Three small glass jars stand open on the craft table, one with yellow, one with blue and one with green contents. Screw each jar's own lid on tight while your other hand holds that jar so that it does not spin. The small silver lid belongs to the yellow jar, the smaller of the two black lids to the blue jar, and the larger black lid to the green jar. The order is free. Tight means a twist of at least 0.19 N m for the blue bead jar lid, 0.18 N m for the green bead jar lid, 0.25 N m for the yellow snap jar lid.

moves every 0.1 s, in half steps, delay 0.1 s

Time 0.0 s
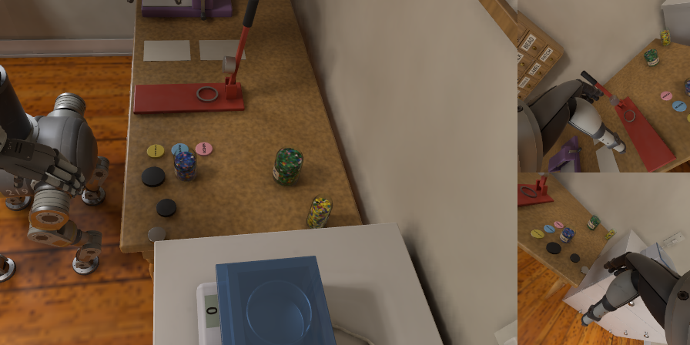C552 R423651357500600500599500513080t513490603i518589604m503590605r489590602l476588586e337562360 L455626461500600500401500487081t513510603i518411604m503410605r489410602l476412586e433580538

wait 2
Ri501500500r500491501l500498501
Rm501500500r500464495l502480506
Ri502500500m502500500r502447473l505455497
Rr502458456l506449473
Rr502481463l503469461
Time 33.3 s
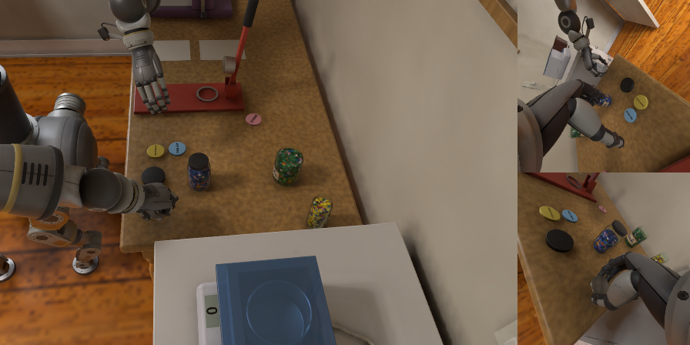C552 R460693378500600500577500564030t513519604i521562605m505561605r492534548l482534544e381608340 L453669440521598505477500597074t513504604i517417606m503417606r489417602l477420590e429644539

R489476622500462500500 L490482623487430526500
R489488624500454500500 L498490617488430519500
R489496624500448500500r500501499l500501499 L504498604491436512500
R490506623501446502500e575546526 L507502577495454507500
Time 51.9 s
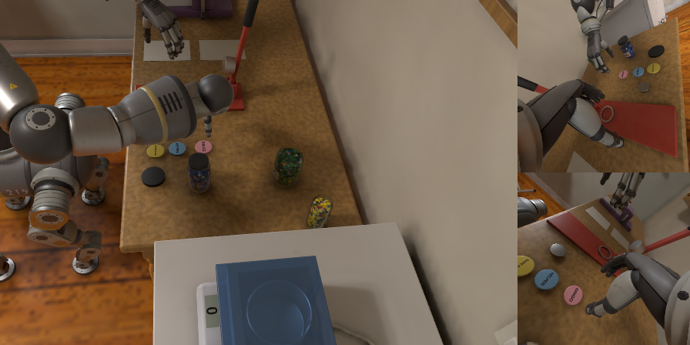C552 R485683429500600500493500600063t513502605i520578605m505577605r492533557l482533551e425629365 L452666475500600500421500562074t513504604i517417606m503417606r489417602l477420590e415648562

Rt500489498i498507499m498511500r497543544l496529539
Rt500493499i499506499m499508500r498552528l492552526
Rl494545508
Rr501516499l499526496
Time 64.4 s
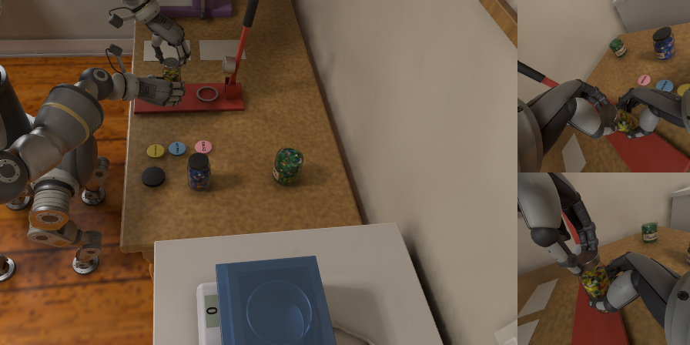C552 R460682460532552579593499464037t513513605i518562605m503563605r490559602l476571592e399653360 L460667461499600501408499539030t514483604i521440605m504441605r491464547l482465543e435604548

L498504501500596500500
L500504500498596501500
L500504500498592504500
L499502498495584507500
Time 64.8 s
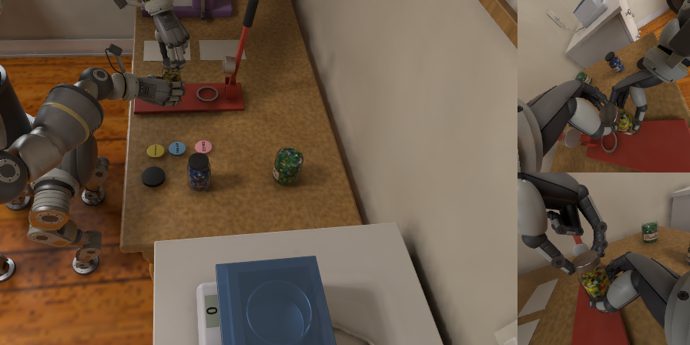C552 R460682460532552579593499464037t513513605i518562605m503563605r490559602l476571592e399653360 L460667461499600501453499588030t514483604i521440605m504441605r491464547l482465543e432600555

L499504498497586506500t502464485i496522493m501517493
L500506500499600498500
L500506500499610494500
L500506500498606497500t501464485i499521493
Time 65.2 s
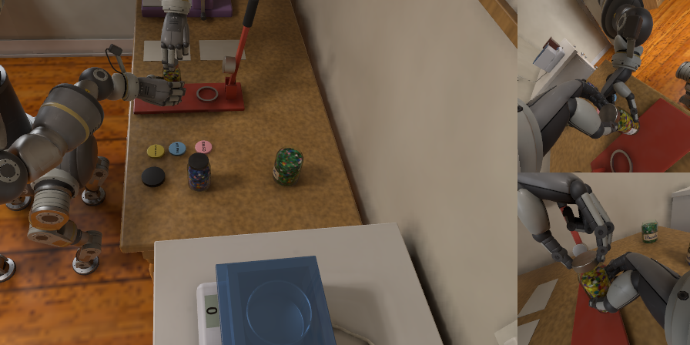C552 R460683460532552579593499464037t513513605i518562605m503563605r490559602l476571592e399654360 L460667461499600501521499598030t515483605i518440605m505441605r491464547l482465543e434611551

L498504501499600498500
L497504499500598500500
L497504499500598500500
L498504501500596500500
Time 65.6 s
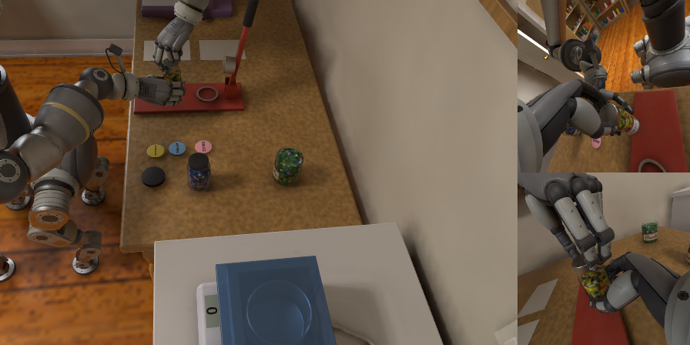C552 R460682460532552579593499464037t513513605i518562605m503563605r490559602l476571592e399653360 L460667461501600500580499560030t514483604i520440605m506441605r491464547l482465543e438617537

L498504501500596500500
L498502501500596500500
L498502501503592501500
L498502501503584501500
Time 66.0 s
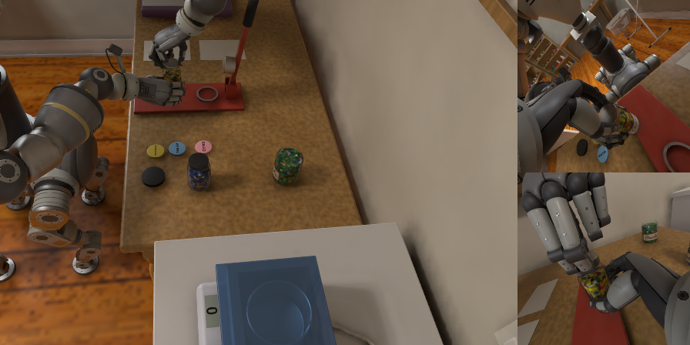C552 R460682460532552579593498464037t513513605i518562605m503563605r490559602l476571592e399653360 L460667461500600500600500497030t514483604i520440605m506441605r491464547l482465543e439617520

L500504500500568500500
L500504500500554500500
L499502503502542499500t498464485m499516494
L498502501502534499500
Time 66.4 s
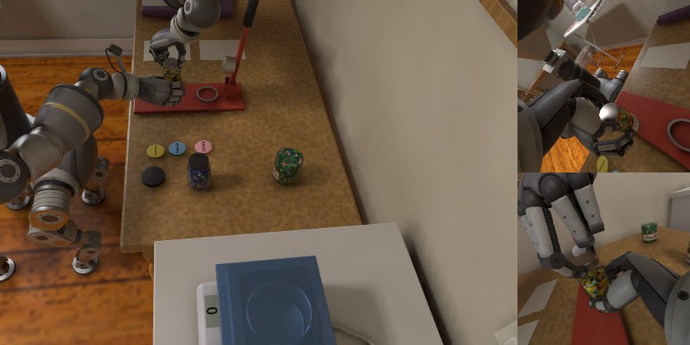C552 R460682460532552579593498463037t514513605i518562605m503563605r490559602l476571592e399654360 L460667461500600500590500457030t517483605i519440605m505442605r491464547l482465543e439616513

L500504500500520500500
Lt495464485
hold
hold
L498502501500508500500t493464485m501515494
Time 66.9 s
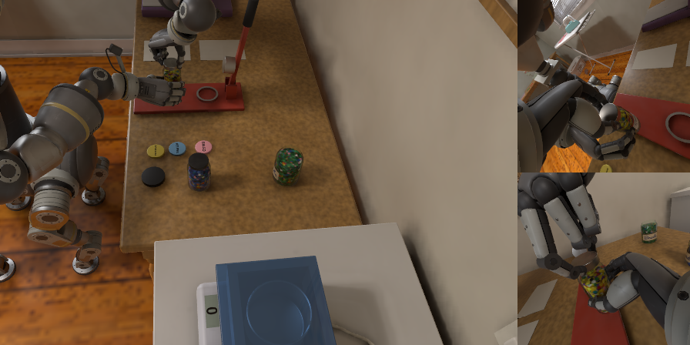C552 R460682460532552579593498463037t514512605i518562605m503563605r490559602l476571592e399654360 L460667461500600500587500450030t517483604i519440605m504442605r491464547l482465543e439616512

L498504501500514500500
L500504500500518500500
L501504502500518500500
L501502502500512500500t492463485
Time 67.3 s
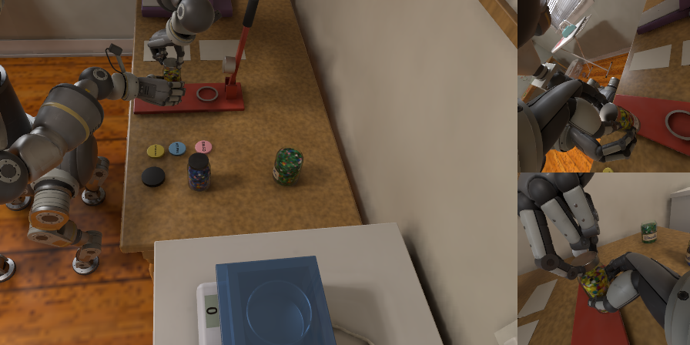C552 R460682460532552579593498463037t515512605i518562605m503562605r490559602l476571592e399654360 L460667461500600500582500443030t517483604i519440605m505442605r491464547l482465543e439615511

hold
L498504501500504500500
Lt491463484
hold
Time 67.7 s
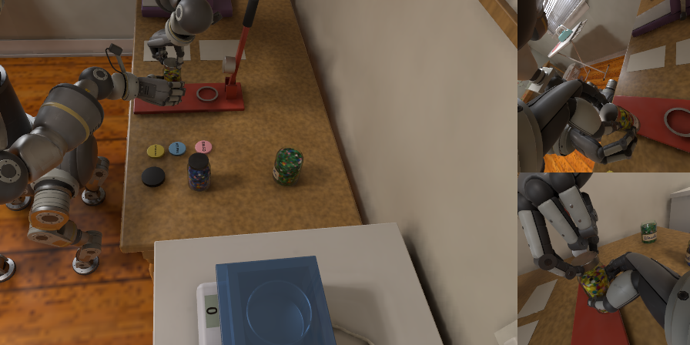C552 R460682460533552579593498463037t515512605i518562605m503562605r490558602l476571592e399654360 L459667461500600500581500441030t517483605i519440605m505442605r491464547l482465543e439615511

Lt496481495i499510497m500508497e501490497
Rt500538486 Lt501500500i500500501m500501500
Lt501500500i500499500m500499500
L500504500t499500500
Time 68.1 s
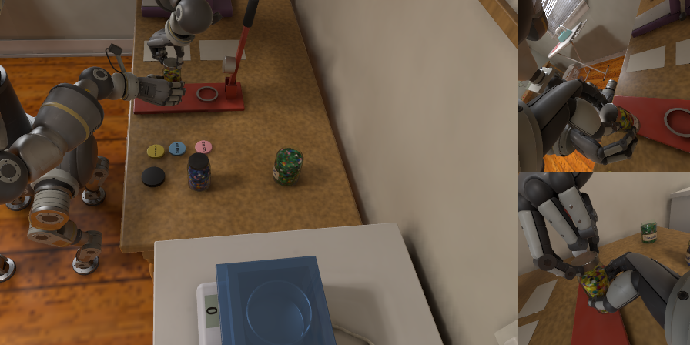C552 R460682460532552579593498463037t514512605i518562605m503562605r490559602l476571592e399654360 L459667461500600500580500441033t518485605i519439606m505442605r491464547l482465543e439614511

Lt499500500i500500499m500499500
Lt499500500i500499500m500498501
Lt499504499i500496500m500494500
Lt497506499i500492500m501490500r500500503l500502502
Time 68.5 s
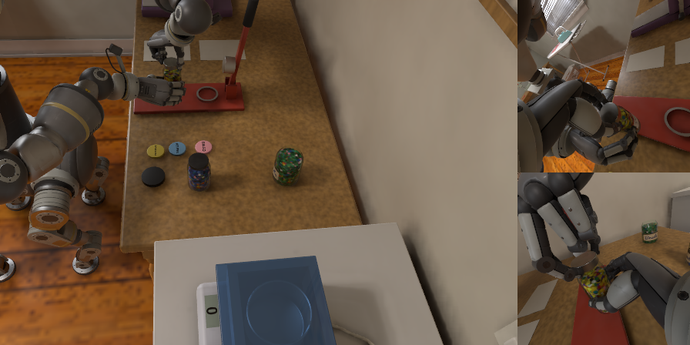C552 R460682460532552579593498464037t513513605i518562605m503563605r490559602l476571592e399653360 L459667461500600500580500440035t517486605i519437605m505440605r491464547l482465543e439614511

Lt496504500i501493500m501489501r500502505l500502505
Lt497500501i501497500m500496501r500501503l500501503
L500490500t498501500i501498500m500498500r500501504l500500502
L500476500t499502500i500498500m500499500r500501504l501500501e503478501
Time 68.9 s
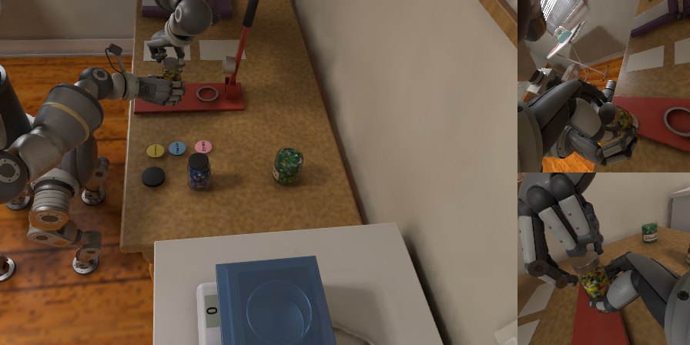C552 R460682460532552580593498464037t513512605i518562605m504563605r490559602l476571592e399653360 L459667461500600500580500440048t514490605i520430605m505430605r491465551l482467546e439614511

R501500497500502500500 L501462502500490500500i500499500m500498500e503470505
R504498491500504500500 L500456504500472500500l500500501e502476515
R516494475500510500500 L502464508500444500500r500500501l500500501e502490531
R535490448500518500500 L503482510500414500500l500500501e502504552
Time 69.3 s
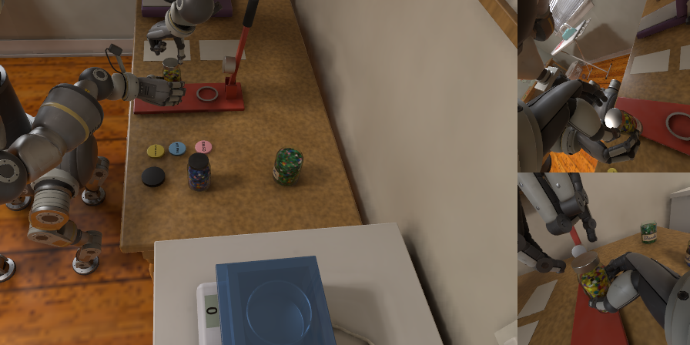C552 R461682459533552579592498462037t513512605i518562605m504563605r490559602l476571592e398652359 L460659462500600500588500452051t513493604i520429605m505429605r492466555l482467548e440609514

R550486427500524500500 L504496511500396500500l500500501e501512573
R562482416500526500500 L505500513500390500500l500500501e496512590
R567480413499524498500 L504498514500388500500l501500502e490510598
R572482412499524498500 L503500512501388502500e481508603
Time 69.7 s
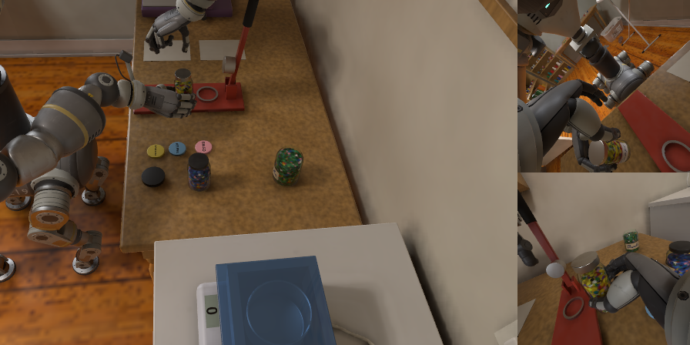C552 R472679443546552572585498447037t513512605i518562605m504563605r490559602l476571592e398645354 L461658464501600500597499526051t513493604i520429605m505429605r492466555l482467549e439611532

R573484414500522500500 L503500510498388501500e476500602
R573486414500522500500 L503500505498388501500e471492598
R574486416500520500500 L502498503500392500500
R569492423500518500500 L499500503500398500500e473462569
